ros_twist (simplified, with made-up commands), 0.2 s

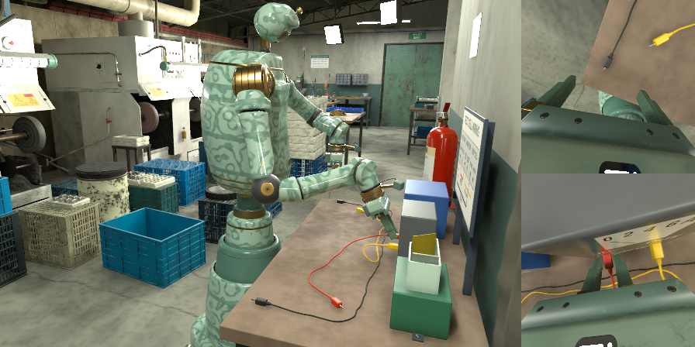R 490 -260 54, 48 -10 -87, -20 -98 0, 24. L 321 177 97, 0 0 -100, 0 -100 0, 110. Base. Camera 283 -1446 510, -16 96 -23, 99 16 0

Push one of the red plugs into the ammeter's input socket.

right_twist: {linear: {x: -0.001, y: -0.002, z: -0.001}, angular: {x: 0.00, y: 0.00, z: 0.00}}
right_gripper: {position: 0.036}
left_twist: {linear: {x: 0.000, y: 0.000, z: 0.000}, angular: {x: 0.00, y: 0.00, z: 0.00}}
left_gripper: {position: 0.110}
cmd_vel: {linear: {x: -0.002, y: 0.001}, angular: {z: 0.00}}
